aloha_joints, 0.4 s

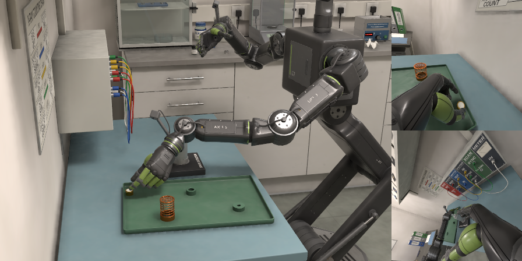R joints -4 65 34 133 114 -53 81, 355 -203 1145, -1 100 -6, 96 -1 -27, 96, tips 15 -12 123, 21 106 124, 4 106 125, -13 107 122, -28 104 102. L joints 59 17 -48 49 -2 -59 124, 768 277 845, 70 -19 -69, -27 -96 -1, 24, tips 15 -20 124, 15 -74 125, 6 -43 74, -10 -40 66, -22 -39 59. Torso joints 362. Base. Camera 987 1615 1519, -27 -89 -36, -96 29 0
[1.033, 0.304, -0.834, 0.850, -0.028, -1.022, 2.170, 0.25, 0.015, -0.020, 0.124, 0.015, -0.074, 0.125, 0.006, -0.043, 0.074, -0.010, -0.040, 0.066, -0.022, -0.039, 0.059, -0.072, 1.130, 0.586, 2.325, 1.985, -0.932, 1.415, 1.00, 0.015, -0.012, 0.123, 0.021, 0.106, 0.124, 0.004, 0.106, 0.125, -0.013, 0.107, 0.122, -0.028, 0.104, 0.102, 0.362, 0.000, 0.000, 0.000]

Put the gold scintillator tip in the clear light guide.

[1.038, 0.289, -0.837, 0.819, -0.041, -1.009, 2.182, 0.21, 0.015, -0.024, 0.124, 0.015, -0.070, 0.125, 0.006, -0.044, 0.074, -0.010, -0.040, 0.065, -0.021, -0.038, 0.059, -0.072, 1.130, 0.585, 2.325, 1.986, -0.932, 1.414, 1.00, 0.015, -0.012, 0.123, 0.021, 0.106, 0.124, 0.004, 0.106, 0.125, -0.013, 0.107, 0.122, -0.028, 0.104, 0.102, 0.362, 0.000, 0.000, 0.000]
